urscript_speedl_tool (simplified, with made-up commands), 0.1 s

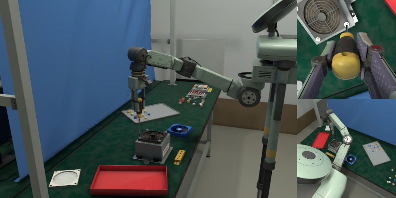R -53 442 1231, 0 100 0, -75 0 -66, 30. Base. Camera 712, -1 31 95, 100 2 0

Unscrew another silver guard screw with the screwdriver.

speedl(in_tool([0.003, 0.004, 0.004, 0.01, 0.00, 2.19]), a=5)
rq_move(210)
set_base([0.000, 0.000, 0.00])
